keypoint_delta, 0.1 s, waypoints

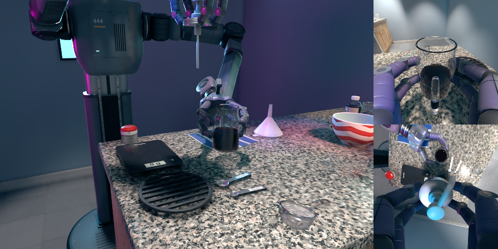R 26 -62 681, 0 100 0, 66 0 -75, 57, tips 22 -38 175, 22 38 175, -22 35 175, -22 -35 175. L 116 230 723, 11 26 -96, -99 0 -12, 68, tips 22 43 176, 22 -44 176, -22 -44 176, -22 44 175. Camera 352, 0 29 96, 100 0 0

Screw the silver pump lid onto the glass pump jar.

R500500500509500490490500511t499528491i502457484m502462486r502537487 L477464490496498505468498490t500468491i500546485m500546485r500456486
